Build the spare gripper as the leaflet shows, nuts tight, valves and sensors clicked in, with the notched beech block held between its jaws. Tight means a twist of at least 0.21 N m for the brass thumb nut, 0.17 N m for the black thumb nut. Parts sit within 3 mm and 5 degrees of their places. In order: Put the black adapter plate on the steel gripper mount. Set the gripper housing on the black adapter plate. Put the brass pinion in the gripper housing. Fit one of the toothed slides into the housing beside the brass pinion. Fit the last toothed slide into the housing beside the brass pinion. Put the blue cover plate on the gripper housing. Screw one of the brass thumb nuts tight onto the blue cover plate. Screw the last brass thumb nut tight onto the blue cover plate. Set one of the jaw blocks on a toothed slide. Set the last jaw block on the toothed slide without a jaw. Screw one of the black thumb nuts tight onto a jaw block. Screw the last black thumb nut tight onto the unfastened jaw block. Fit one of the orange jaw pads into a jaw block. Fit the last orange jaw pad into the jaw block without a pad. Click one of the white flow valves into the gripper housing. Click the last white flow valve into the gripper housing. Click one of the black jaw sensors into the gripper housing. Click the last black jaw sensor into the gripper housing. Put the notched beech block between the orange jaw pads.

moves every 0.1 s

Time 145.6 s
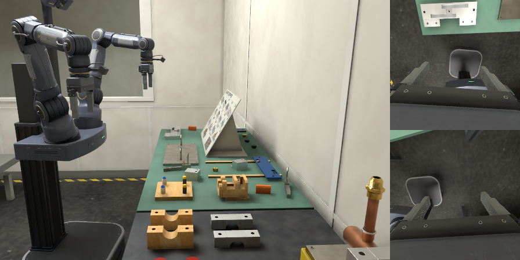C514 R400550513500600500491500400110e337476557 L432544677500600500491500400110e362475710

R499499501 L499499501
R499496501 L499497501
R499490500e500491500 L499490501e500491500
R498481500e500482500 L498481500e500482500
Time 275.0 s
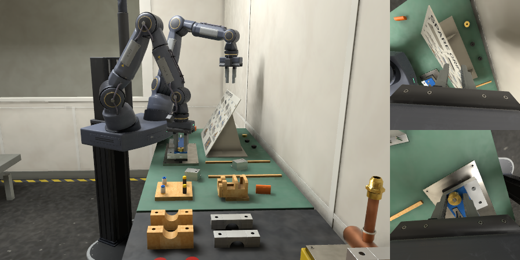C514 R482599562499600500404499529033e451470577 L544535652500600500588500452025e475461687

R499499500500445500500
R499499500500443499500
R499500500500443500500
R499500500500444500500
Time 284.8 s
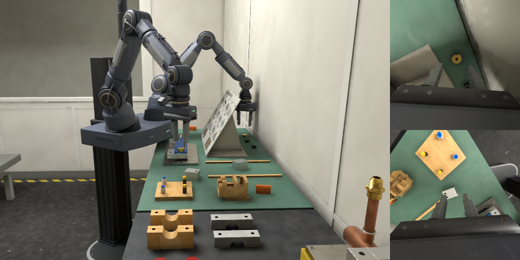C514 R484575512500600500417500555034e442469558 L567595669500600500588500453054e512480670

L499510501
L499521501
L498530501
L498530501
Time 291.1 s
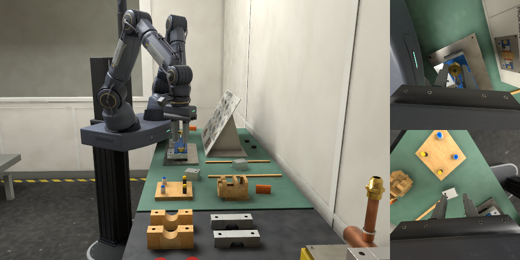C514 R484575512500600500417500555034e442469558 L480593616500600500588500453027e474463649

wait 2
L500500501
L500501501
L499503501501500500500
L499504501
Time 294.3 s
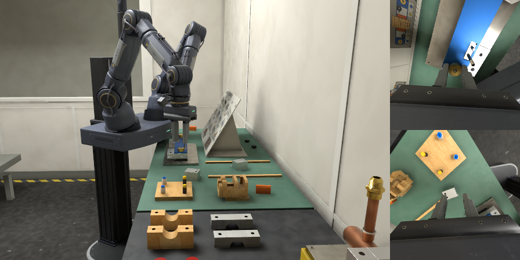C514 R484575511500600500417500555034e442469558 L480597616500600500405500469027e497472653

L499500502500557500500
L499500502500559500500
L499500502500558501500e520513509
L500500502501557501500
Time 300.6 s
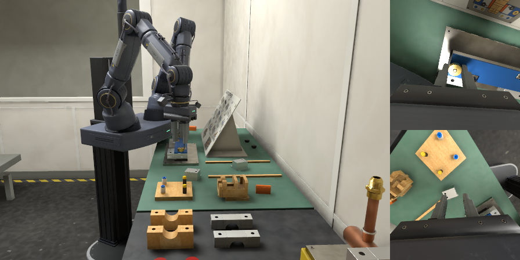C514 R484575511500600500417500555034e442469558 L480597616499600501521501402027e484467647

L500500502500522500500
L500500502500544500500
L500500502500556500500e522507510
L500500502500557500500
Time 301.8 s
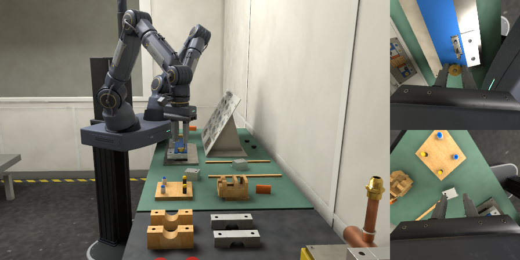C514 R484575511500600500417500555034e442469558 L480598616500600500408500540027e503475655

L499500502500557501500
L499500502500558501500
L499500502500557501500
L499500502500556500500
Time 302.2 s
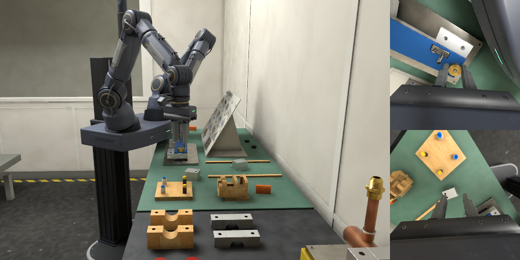C514 R484575511500600500417500555034e442469558 L480598616500600500466500594027e510480658

L499500502500558500500
L499500502501557500500e516513505
L499500502500556500500
L499500502500557501500
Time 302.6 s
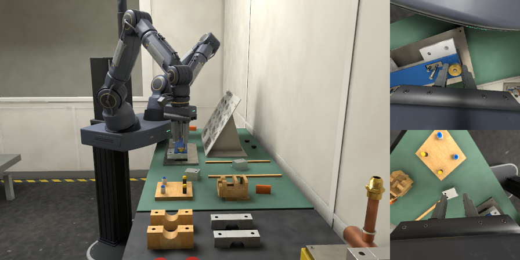C514 R484575511500600500417500555034e442469558 L480598616500600500544500590027e515485660

L499500502501558501500
L499500502500557501500
L499500502500558500500e513515505
L499500502500557500500
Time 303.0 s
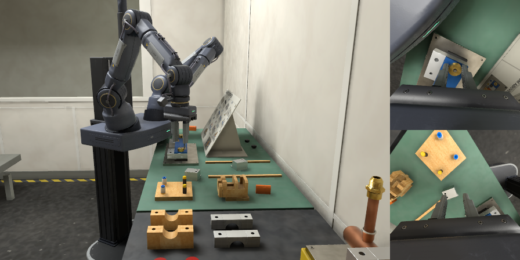C514 R484575511500600500417500555034e442469558 L480598616500600500595500530027e520490662

L499500502500556501500
L499500502500553500500
L499500502500534500500
hold
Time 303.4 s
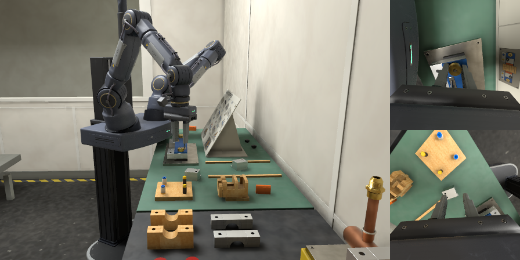C514 R484575511500600500417500555034e442469558 L480598616500600500595500470027e523494663

L499500502501503500500
hold
hold
L499500502500499500515
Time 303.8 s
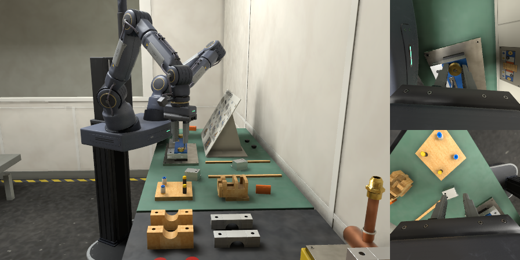C514 R484575512500600500417500555034e442469558 L480598616500600500595500469027e523494663

L499500502500499500507
hold
hold
hold
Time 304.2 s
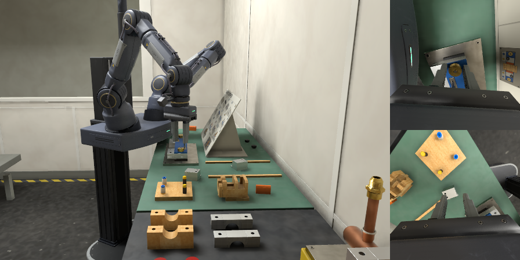C514 R484575512500600500417500555034e442469558 L480598616500600500595500469034e523494663

hold
L500499500500496500500
L500499500500477500500
L499499500500457500500e495494498
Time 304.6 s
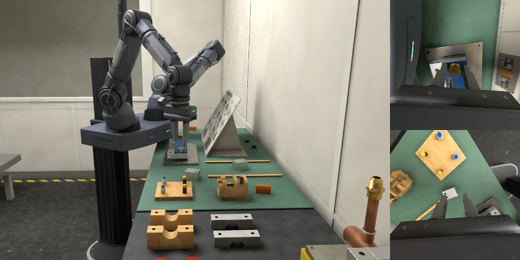C514 R484575512500600500417500555034e442469558 L480598616500600501600500490034e522493663

L499500501500446500500
L499500501500444500500
L499499501500443500500
L499499501500443500500
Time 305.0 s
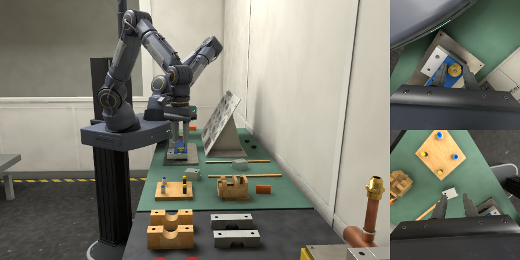C514 R484575512500600500417500555034e442469558 L480598616500600501577500564034e519489662

L500499501501443499500
L499500500501443499500e491490494
L499499500500443499500
L499500501500444500500
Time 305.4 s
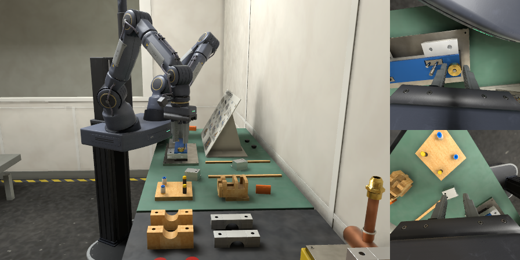C514 R484575512500600500417500555034e442469558 L480598616500600501507499600034e514484660

L499499501500444500500
L500500501500444500500
L500499501500443499500
L499499501500443499500e488491494
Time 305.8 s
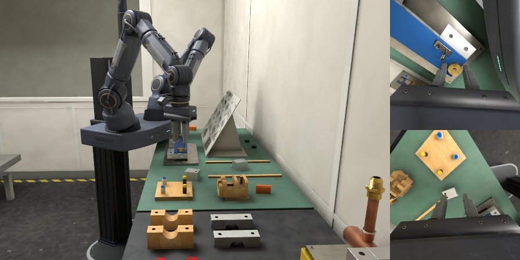C514 R484575512500600500417500555034e442469558 L481598616500600501441499580034e508479658

L499499500500444500500
L499500501500444500500
L500500500500442500500
L499500501500443500500
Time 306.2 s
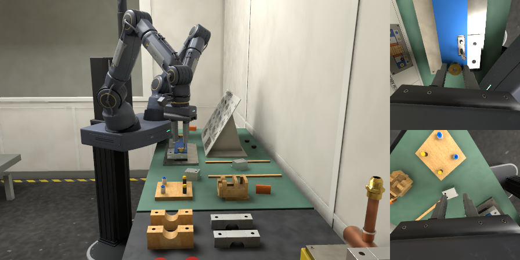C514 R484575512500600500417500555034e442469558 L480598616500600500401500513034e503475655

L499499501500444500500
L499499501501443499500
L499500500501443499500
L500500500500443500500
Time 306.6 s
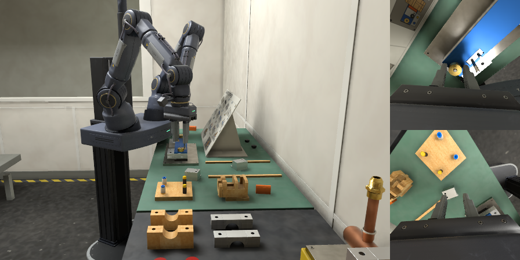C514 R484575512500600500417500555034e442469558 L480598616500600501429501430034e495471651

L500499501500443500500
L499499502500443500500e484494494
L499500501500444499500
L499500501500447499500
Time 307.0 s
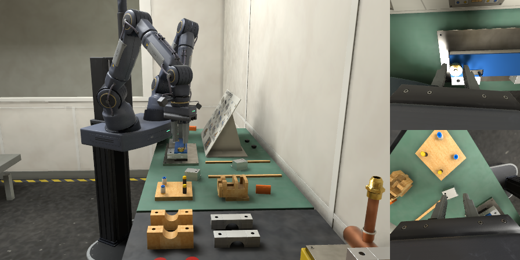C514 R484575512500600500417500555034e442469558 L480598616500600501501501400034e488468648

L500499500500466499500
L500499501500486500500
hold
L499500501499500500466
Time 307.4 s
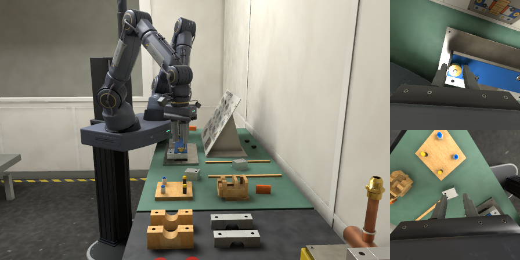C514 R484575512500600500417500555034e442469558 L481598616500600501522501402034e485467647

hold
hold
hold
hold
hold
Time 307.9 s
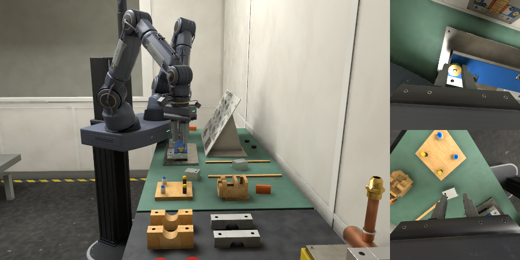C514 R484575511500600500417500555034e442469558 L480598616500600500522500402027e485467647

L499500502501523500500
L499500502501545500500e519506507
L499500502500557500500
L499500502500556501500
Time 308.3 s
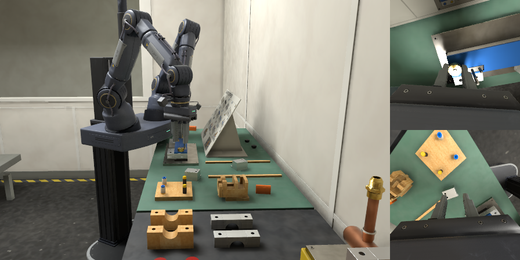C514 R484575511500600500417500555034e442469558 L480598616500600500464500407027e490469649

L499500502501557501500
L499500502500558500500
L499500502500558500500
L499500502500557500500
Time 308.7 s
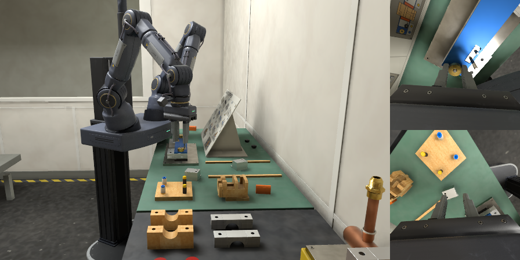C514 R484575511500600500417500555034e442469558 L480598616500600500408500462027e497472652

L499500502501559501500
L499500502501557500500e521512508
L499500502500557500500
L499500502500558501500
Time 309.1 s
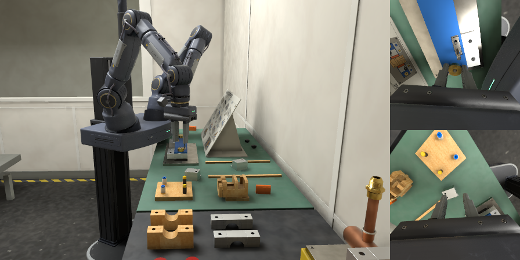C514 R484575511500600500417500555034e442469558 L480598616500600500405500531027e504476655

L499500502500557501500
L500500502500557501500
L500500502500558501500
L500500502500558500500
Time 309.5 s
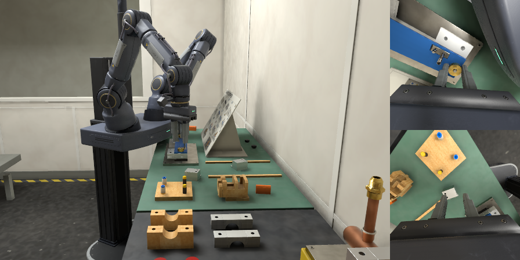C514 R484575511500600500417500555034e441469558 L480598616500600500466500594027e510481658

L500500502500558500500
L500500502500557500500
L500500502500558500500e515514505
L500500502500556500500
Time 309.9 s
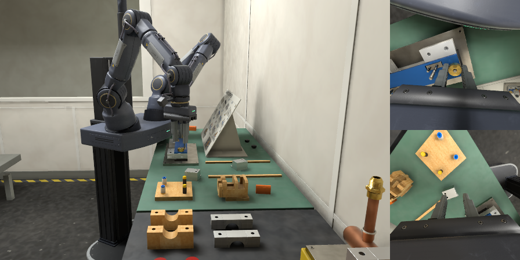C514 R484575511500600500417500555034e442469558 L480598616500600501545500589027e516485660

L500500502500557500500
L500500502500556500500
L500500502500558500500e512515506
L500500502500558500500
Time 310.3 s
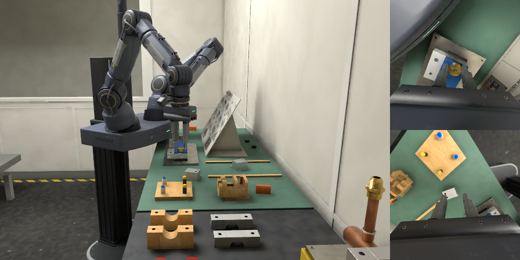C514 R484575511500600500417500555034e442469558 L480598616500600501595500530027e520490662

L499500502500557501500
L499500502500554501500
L499500502500535501500
hold
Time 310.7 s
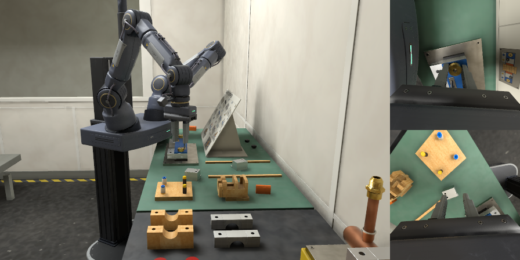C514 R484575511500600500417500555034e442469558 L480598616500600500596500472027e523494663

hold
hold
L499500502500500500514
L499500502500500500507
hold
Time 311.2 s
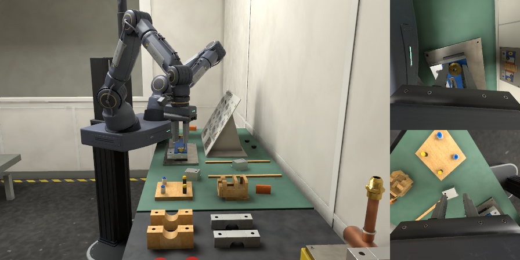C514 R484575511500600500417500555034e442469558 L480598616500600500595500469027e523494663

hold
hold
hold
L500499500500488500500
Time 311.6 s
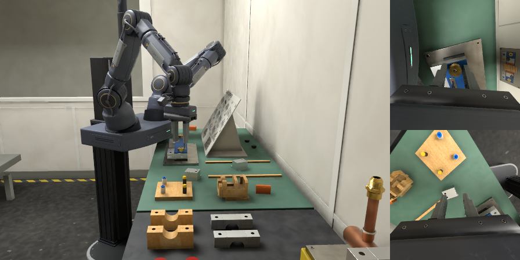C514 R484575512500600500417500555034e442469558 L480598617500600500596500471034e523494663

L500499500500467500500
L499499500500451500500e495493497
L499500501500446500500
L499500501500445500500
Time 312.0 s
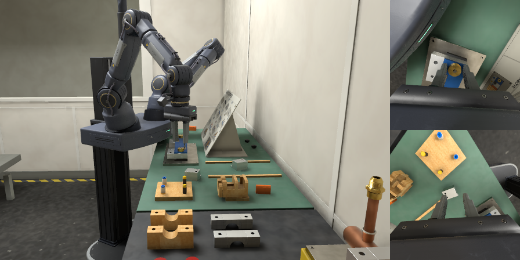C514 R484575512500600500417500555034e442469558 L480598616500600500593500536034e521491662

L499499501500445500500
L499499500500444500500
L500499500501444499500
L500500500501445499500
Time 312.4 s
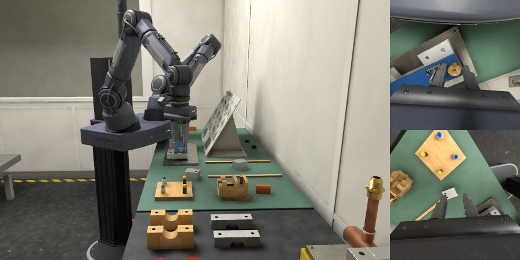C514 R484575512500600500417500555034e442469558 L480598616500600501540499592034e517486660

L499500501500445500500e491491496
L499500501500445500500
L499499501500444500500
L499499500500444499500
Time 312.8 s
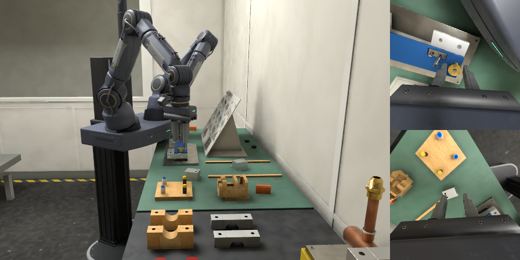C514 R484575512500600500417500555034e442469558 L480598616500600501463499593034e512482658

L499499501500445499500
L499500501500445500500e488492496
L500499501500444500500
L500500501500444500500
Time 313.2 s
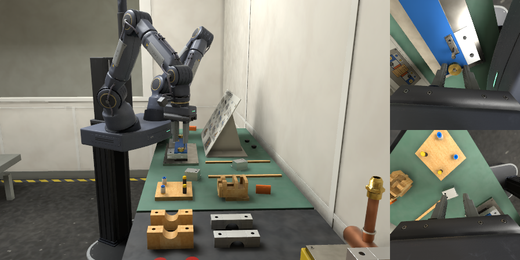C514 R484575512500600500417500555034e442470558 L480598616500600501413499549034e506478656

L499499500500445499500
L499500501500444500500
L499499501500444500500
L500499501500444500500
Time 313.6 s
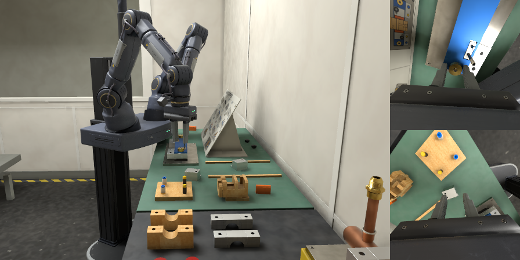C514 R484575512500600500417500555034e442469558 L480598616500600500404500472034e499473653

L499499501501445500500e487493493
L499500501500445500500
L499500501500445500500
L499500501500457499500
